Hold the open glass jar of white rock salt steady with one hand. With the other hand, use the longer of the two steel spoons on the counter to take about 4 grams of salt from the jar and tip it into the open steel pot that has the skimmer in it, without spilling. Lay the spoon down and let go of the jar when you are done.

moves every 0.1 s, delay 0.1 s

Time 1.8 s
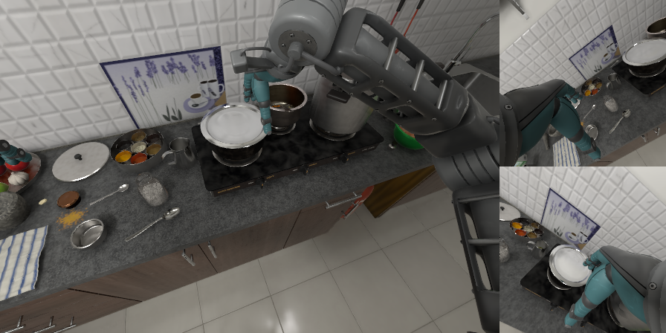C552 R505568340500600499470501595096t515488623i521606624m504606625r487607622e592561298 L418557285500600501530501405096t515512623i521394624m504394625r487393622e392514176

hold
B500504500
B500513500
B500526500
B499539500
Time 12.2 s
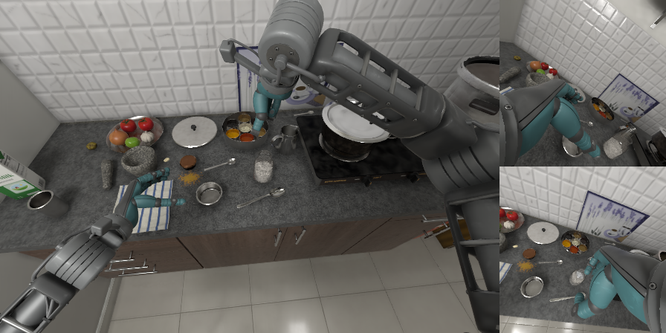C552 R505579339477595477521528594023t517519607i517571608m506543575r490540566e591562301 L450608319576537553557500418096t515509624i521398625m504397625r488396622e381608197

R500519500490527504500t500502499i500496500e500494499 L503504503
R500519499491527503500t500499500e498496500 L503505503
R500519499492528501500t499499500e496493500 L503505504
R499520498492528500500t500503500e493494501 L504506504
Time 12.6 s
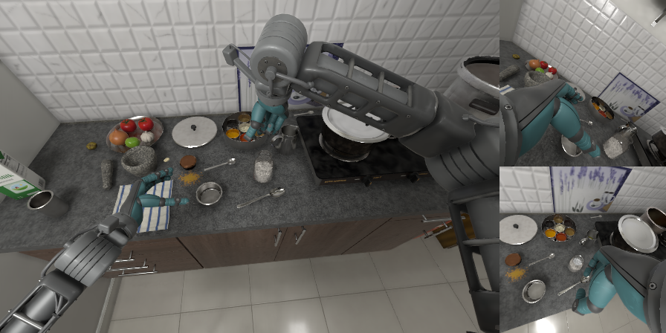C552 R505586339464590476550540577016t517524606i517567608m506543575r490540566e591559301 L452610321576537553557500418096t515509624i521398626m504397625r488396622e383610199

R499520498493528500500t500501500i500499500m500500499e495493500 L504506504
R499520498494528499500t501504498i501495498m500500498r500500498e492494501 L504507504
R499520498495528498500t500501500i500498500m500501500r500499500e490492501 L504508504
R499521499495528497500t500505499i500496499m500500498r500500498e490495501 L504508505
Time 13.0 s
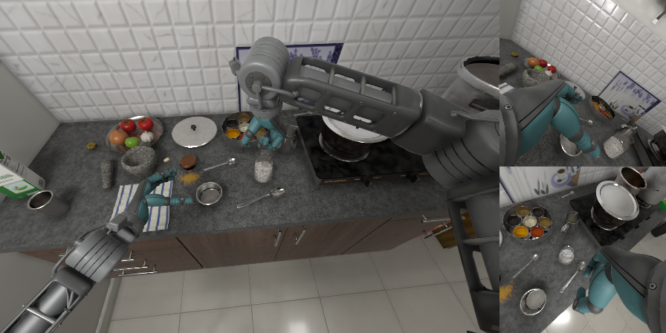C552 R504596338456588485579547540012t517526606i518564607m506543573r490540565e588556301 L454613323576537553557500418096t515509624i521398625m504397625r488396622e384612200

R499521499496528497500t500500501i499503501m500500501r500500501 L504507504
R498522498496528496500m500500501e486501503 L504506503
R497523497497528495500e485497502 L503506503499500500500
R497522498498529494500e484500502 L502506503
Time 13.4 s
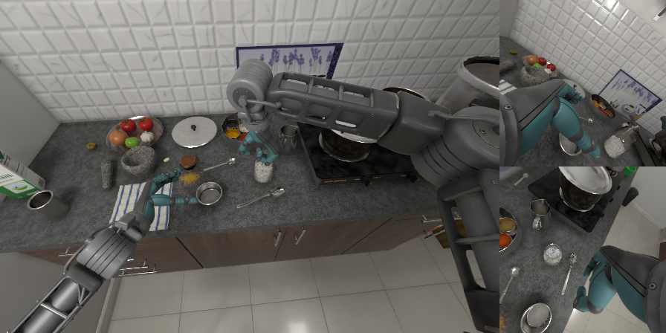C552 R503605338457590498590543501012t517528606i517566607m506543574r490540566e583555302 L455616324576537553557500418096t515509624i521398626m504397625r488396622e386615202

R497523498498528493500 L502505503
R497524497499528493500 L502504502
R497525497500528492500 L502504502
R497526498500527491500 L502504502
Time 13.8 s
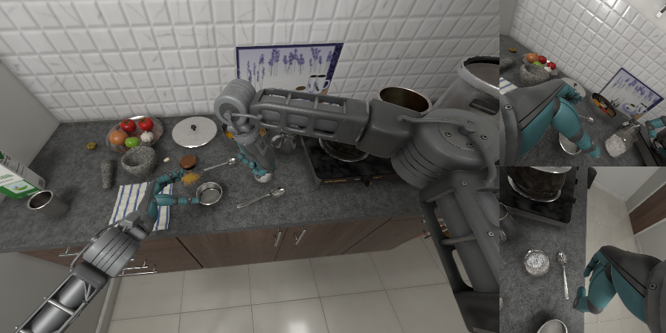C552 R502616338469594513586533461013t517527606i517567608m506543574r490540566e575557303 L456618326576538553557500418096t515509624i521398626m504397625r488396622e388616203

R496527498501527490500 L501503502
R496528498501527490500 L501502502
R496530498502527489500 L501502501
R496532498503526488500
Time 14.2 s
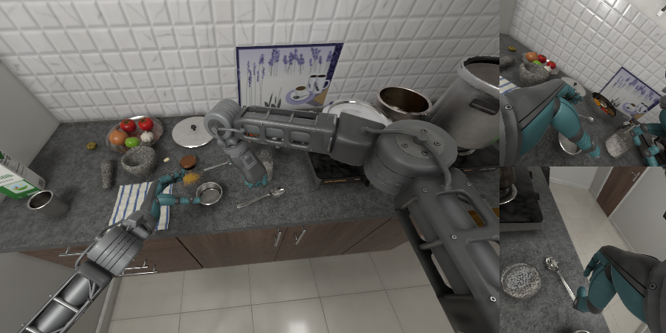C552 R502626337488597521571523433013t517527606i517567608m506543574r490540566e565563304 L457619326576538553557500418096t515509624i521398626m504397625r488396622e388617204

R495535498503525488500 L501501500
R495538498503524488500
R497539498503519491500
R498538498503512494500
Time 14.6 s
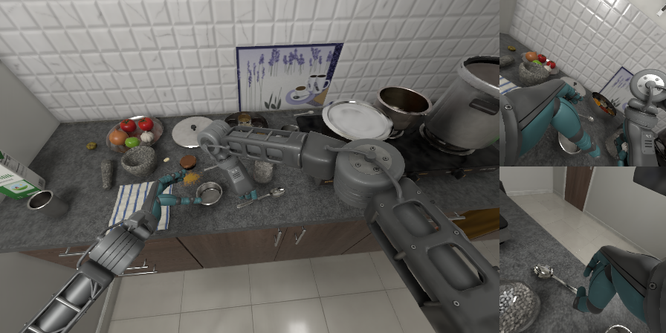C552 R501644336518595525541515410013t517527606i517567608m506543574r490540566e553572303 L457620327576538553557500418096t515509624i521398625m504397625r488396622e389617204

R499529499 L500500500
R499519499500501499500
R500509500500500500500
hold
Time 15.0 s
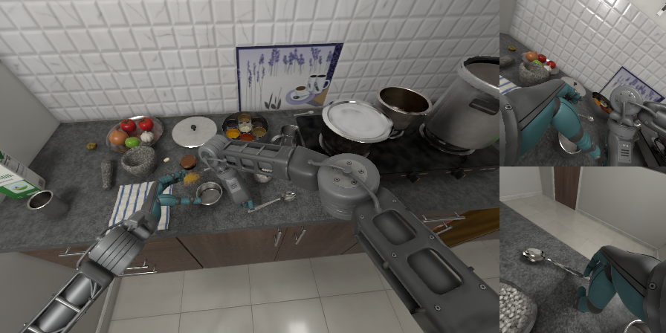C552 R501655336524594524535515407013t517527606i517567608m506543574r490540566e547580301 L457620327576538553557500418096t515509624i521398626m504397625r488396622e389617204

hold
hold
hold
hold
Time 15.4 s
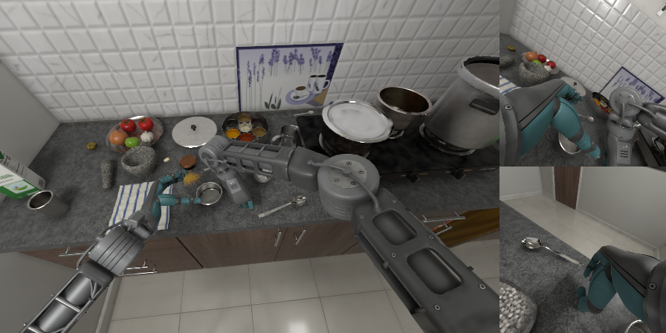C552 R501655336524594525535516408013t517527606i517567608m506543574r490540566e547580301 L457620327576538553557500418096t515509624i521398625m504397625r488396622e389617204

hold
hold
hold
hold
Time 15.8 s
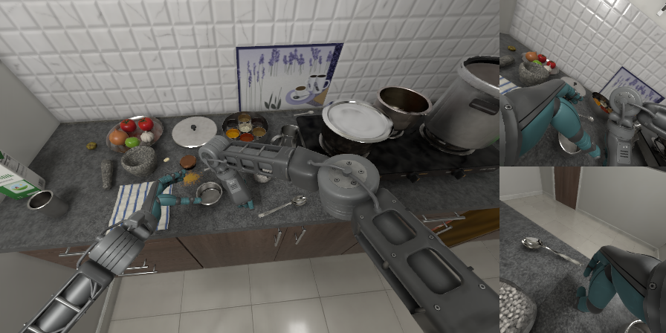C552 R501655336524594525535516408013t517527606i517567608m506543574r490540566e547580301 L457620327576538553557500418096t515509624i521398625m504397625r488396622e389617204

R502500499
R505501497
R509502495
R513503494
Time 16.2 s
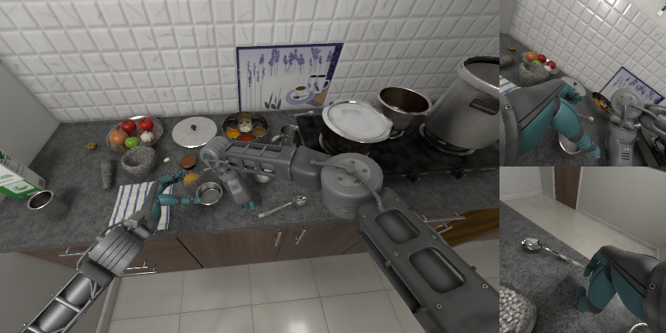C552 R502655335524594525535516408013t517527606i517567608m506543574r490540566e549580301 L457620327576538553557500418096t515509624i521398625m504397625r488396622e389617204

R517504492500501500500
R521505490
R522505489
R521505489
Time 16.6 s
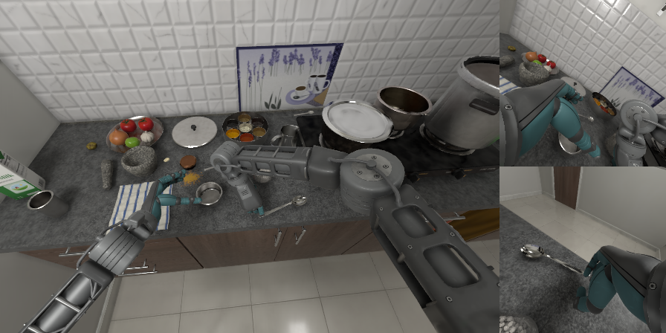C552 R510657331524594525534516407013t517527606i517567608m506543574r490540566e558579303 L457620327576538553557500418096t515509624i521398626m504397625r488396622e389617204

R521505490
R519506491e520496501
R513508494
R506509497
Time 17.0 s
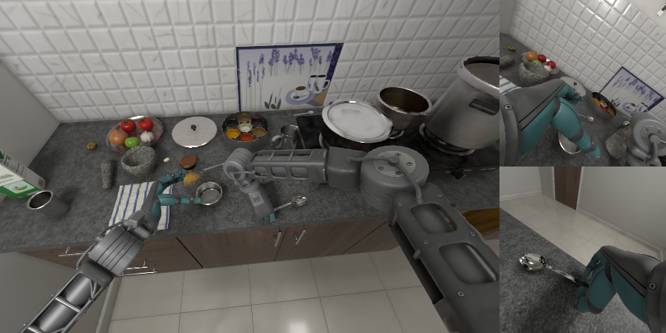C552 R518660327524594525534516407013t517527606i517567608m506543574r490540566e568578304 L457620327576538553557500418096t515509624i521398626m504397625r488396622e389617204

R501511499
R500510500
R500508500
R500506500
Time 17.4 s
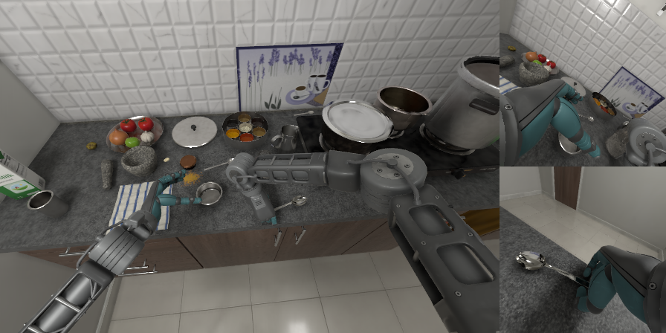C552 R519664326524594525534516407013t517527606i517567608m506543574r490540566e569580304 L457620327576538553557500418096t515509624i521398626m504397625r488396622e389617204

R500505500
R500505500
Ri500501502
hold
Ri499501503
hold
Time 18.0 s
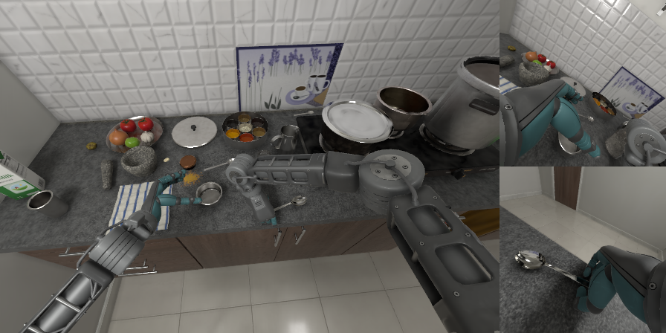C552 R519664326524594524534515407012t517527606i518566606m506543574r490540566e568580304 L457620327576538553557500418096t515509624i521398626m504397625r488396622e389617204

Rt500505500i499497503 L500500500
R500504501i500497502
R500503501i500496501
Rt500502500i500496501
Rt500502500i500496501
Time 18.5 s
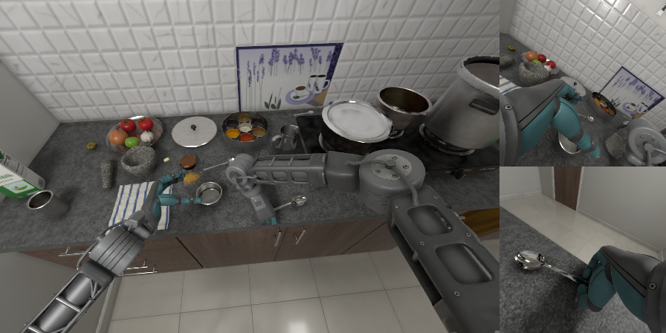C552 R519664326524594524534515407007t517532606i518563607m506543574r490540566e568580304 L457620327576538553557500418096t515509624i521398625m504397625r488396622e389617204

Ri500496501
Rt500502500i500496501
Rt500503500i500496501
Ri500496501
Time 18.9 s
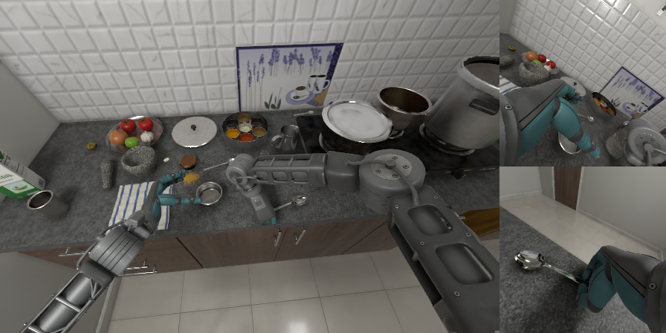C552 R519664326524594524534515407003t517534606i518560607m506543574r490540566e568580304 L457620327576538553557500418096t515509624i521398626m504397625r488396622e389617204

Rt500503500i500496501
Ri500495500
Rt501501498i501497498
R500503501t501504497i501496497m500500498r500500498
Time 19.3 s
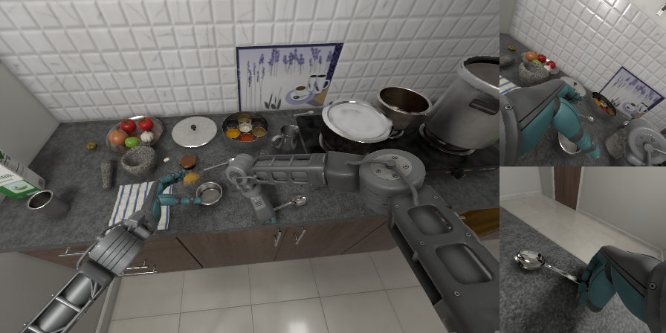C552 R519664326524594524534515407000t517536607i518557608m506543574r490540566e569580304 L457620327576538553557500418096t515509624i521398626m504397625r488396622e389617204

Rt501502497i501498498m500500497r500500497
Rt500504498i500497500
Rt500505498m500500498
Rt500506497i500496499m500500498r500501499
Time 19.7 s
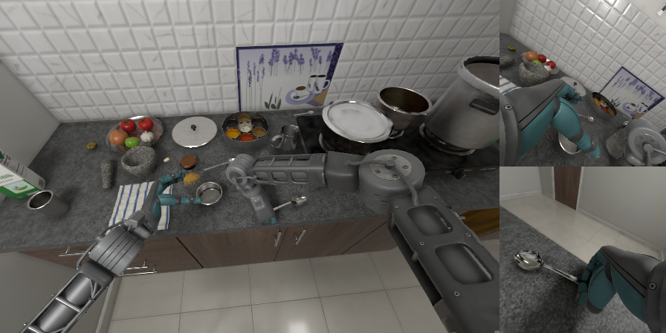C552 R519664326524594524534515407000t518535606i519556607m506543572r490540563e568580304 L457620327576538553557500418096t515509624i521398625m504397625r488396622e389617204

hold
Rt501507496i501495498r500501499
hold
Rt501509495i501494498m500500499r500500499
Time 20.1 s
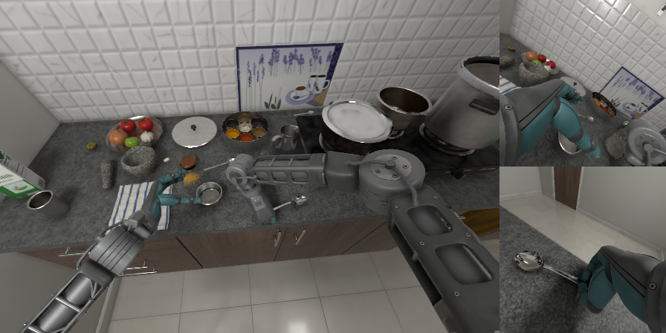C552 R519664326524594524534515407000t517535606i519556606m506544570r490541562e568580304 L457620327576538553557500418096t515509624i521398625m504397625r488396622e389617204

hold
Rt501510495i501493498m500500498r500500498
hold
Rt501512493i501492497
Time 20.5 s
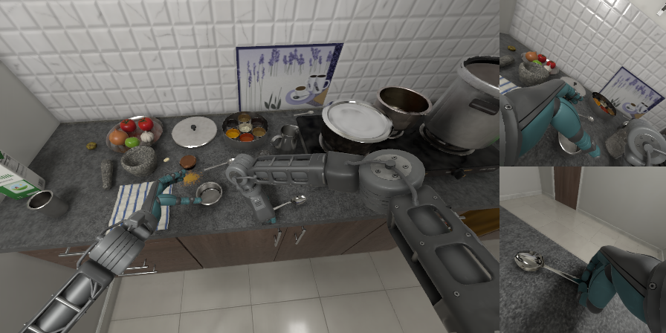C552 R519664326524594524534515407000t517535607i519555606m506544568r490541561e568580304 L457620327576538553557500418096t515509624i521398625m504397625r488396622e389617204

hold
Rt502513492i502491496m500501499
hold
Rt502514491m500500499r500500499
Rt501511494i500492497
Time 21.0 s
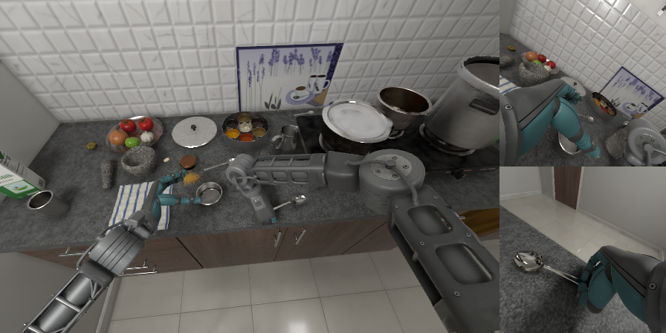C552 R519664326524594525534516407000t518535607i520555606m506544567r490541560e568580304 L457620327576538553557500418096t515509624i521398626m504397625r488396622e389617204

Rt500504498i499497499
Rt499499500i499501500m500500501r500500501
Rt499497500i499503500r500500501
Rt500495500i500506500
